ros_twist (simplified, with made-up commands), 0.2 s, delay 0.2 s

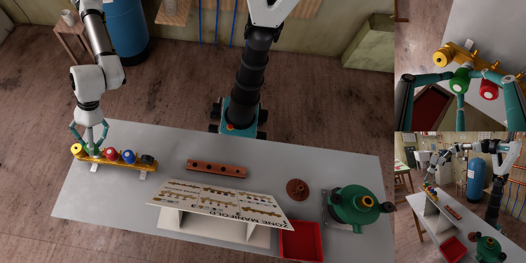R 561 -547 148, 33 -21 -92, 9 98 -19, 33, tips 0 -21 197, 20 13 199, -20 13 199. Base. Camera 825 -108 947, -44 -9 -89, -18 98 -2

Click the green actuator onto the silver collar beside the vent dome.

twist: {linear: {x: -0.001, y: -0.002, z: -0.030}, angular: {x: 0.15, y: 0.07, z: 0.00}}
gripper: {position: 0.035}
thumb: {thumb_x: 0.000, thumb_y: 0.000, thumb_z: 0.000}
index: {index_x: 0.000, index_y: 0.000, index_z: 0.000}
middle: {middle_x: 0.000, middle_y: 0.000, middle_z: 0.000}
cmd_vel: {linear: {x: 0.000, y: 0.000}, angular: {z: 0.00}}
